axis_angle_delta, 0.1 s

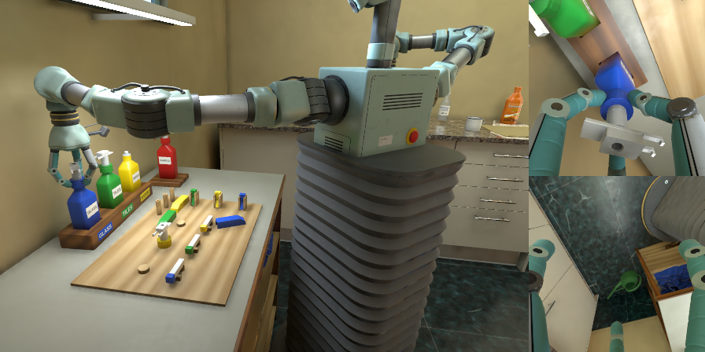R 306 -387 312, 0 0 -100, 0 100 0, 142, tips 0 -82 147, 71 41 147, -71 41 147. L 334 733 178, 0 0 -100, -62 -79 0, 29, tips 0 22 146, 19 -11 146, -21 -12 146. Base. Camera -569 703 494, 80 -48 -36, -51 -86 2

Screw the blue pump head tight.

right position: 0.0 0.0 0.0; rotation: 1.00 0.10 0.00 0.1
left position: 0.0 0.1 -0.2; rotation: 0.04 -0.02 -1.00 8.5; gripper: 1.5; thumb: 0.0 -0.9 -0.3; index: -1.1 0.7 -0.5; middle: 1.1 0.6 -0.5
base: 0.0 0.0 0.0
